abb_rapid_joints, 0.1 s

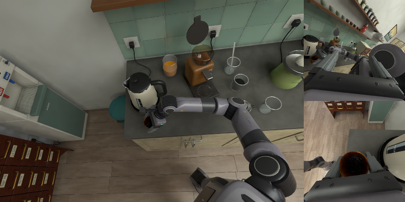R joints 46 42 -46 104 -110 73 -14, 496 -155 88, 29 48 -83, 86 -51 0, 67. L joints 70 36 -7 127 -65 70 36, 272 100 519, 6 -99 -9, -90 -9 43, 94. Torso joints 377. Camera 249 -74 866, 37 -22 -90, -73 -67 -14
T_ROB_R: MoveAbsJ [46.2,42.1,-45.9,103.7,-110.4,73.1,-14.5], vmax, fine, tool0;
T_ROB_R: g_MoveTo 66.6;
T_ROB_L: MoveAbsJ [70.5,36.2,-7.2,127.3,-65.5,69.5,35.5], vmax, fine, tool0;
T_ROB_L: g_MoveTo 94.0;
Set_torso [377.3];

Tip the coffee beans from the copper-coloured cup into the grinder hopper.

T_ROB_R: MoveAbsJ [49.6,47.8,-41.4,107.9,-103.4,78.5,-13.1], vmax, fine, tool0;
T_ROB_R: g_MoveTo 56.6;
